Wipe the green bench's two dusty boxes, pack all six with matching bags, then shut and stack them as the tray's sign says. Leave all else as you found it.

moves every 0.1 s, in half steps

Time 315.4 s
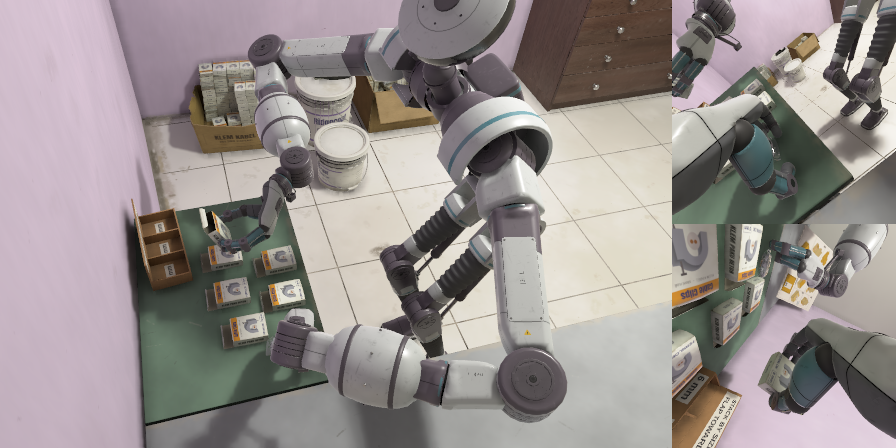C548 R438765479406517470530500405062t522516653i530598655m506598655e457741631 L488806423500600500509500400032t524478637i524406638m509446593e591736366

L500510500t500496500i501503500m500500497
L500510500t501498497i501503498m500500499
L500512500t500499499i500499500m500500501
L500512500t500499499i500500499m500501500
L500508500t500501498i500499498m500500501
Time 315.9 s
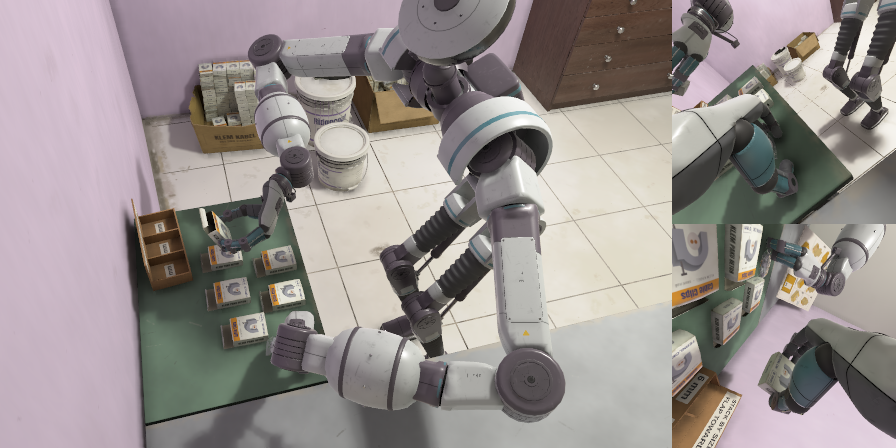C548 R438765479406517470530500405062t522516653i530598655m506598655e457741631 L488809424500600500509500400028t524476636i524408637m509446592e591737367

L500508498t500497497i500503498
Li500504499
Rt499514498i499492499m501494498 Li500504500
Lt500501500i500500501
Lt500497500i500502500m500500499
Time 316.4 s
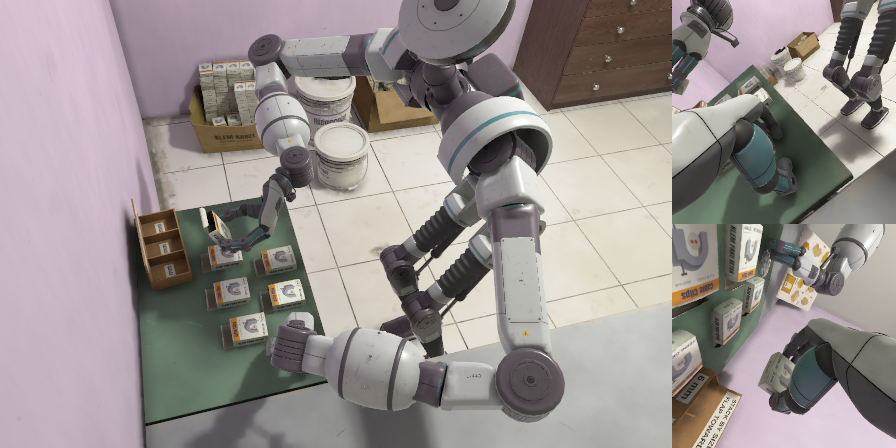C548 R438765479406517470530500405062t521516653i530598654m506598654e457741631 L488810423500600500509500400024t524473633i525412635m509446593e591737367

Lt501494499i501505499m500501496
L502496500t501492498i501507498
L502466500t501493498i501506498m500500496
Rt501514499m500494499 L498430500498500502500t499503501i499497501m500499503
L489404504498500509500t499505502i499495502
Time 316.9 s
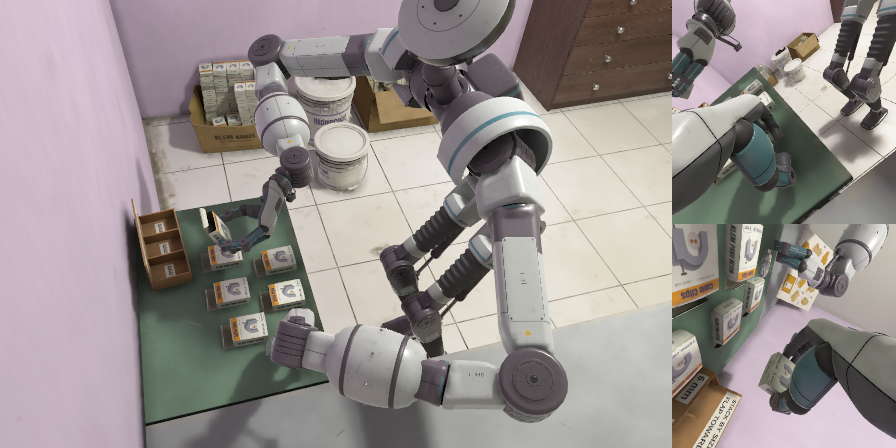C548 R438765479406517470530500405062t521515653i530598654m506598654e457741631 L488803423499600500509500400013t525466632i526418633m509446589e592735366

L480398512497498517500
L468410516495498527500e513466492
L461428518492496534500
L455440519491496538500
L455442521491496540500
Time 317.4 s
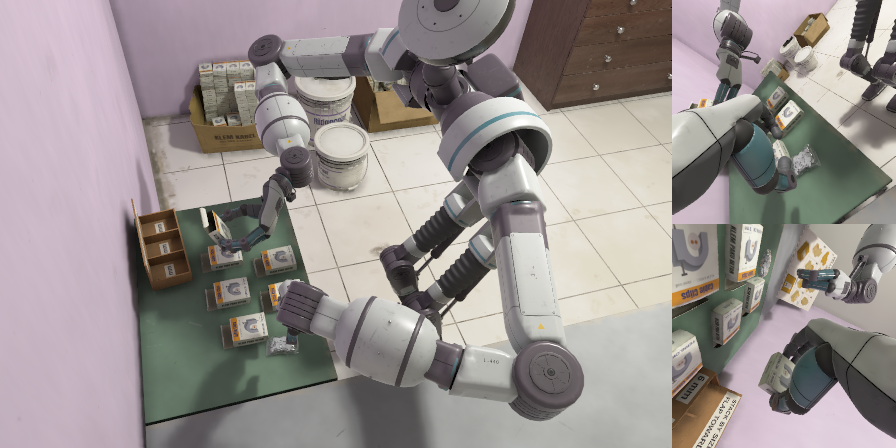C548 R438765479406517470530500405062t521515653i529598654m506598654e457741631 L479782427476597494512496401021t524470633i525413635m509445593e594728364

L455442519491498540500
L455444521491498540500
L453444521491498540500
L455446521491496540500
L453446519491496540500
